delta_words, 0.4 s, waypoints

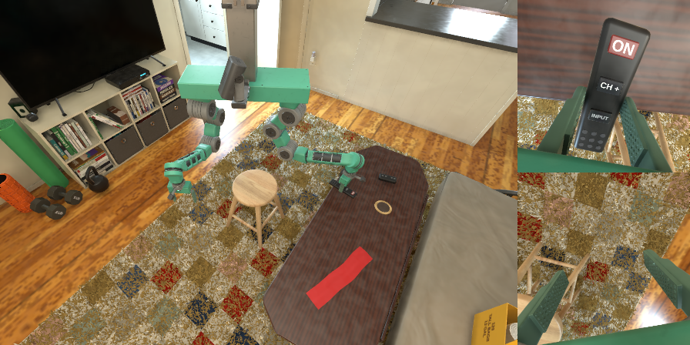R -412 1145 802, 0 100 0, -100 0 8, 104. L 500 1210 924, 0 100 0, -66 0 -75, 45. Base. Camera 1733, 0 75 66, 100 0 0

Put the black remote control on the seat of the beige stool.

R right 0 L near 1 tipaway 0 close 15 B500475500
